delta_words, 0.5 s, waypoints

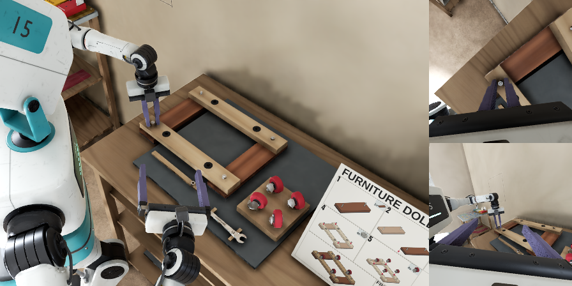R -100 821 674, -15 7 99, 95 29 13, 128. L -201 1015 1062, 0 100 0, 97 0 26, 21. Base. Camera 1076, 1 73 69, 100 -1 0

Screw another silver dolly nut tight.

R right 0 L right 0 tipaway 0 close 10 B500500500
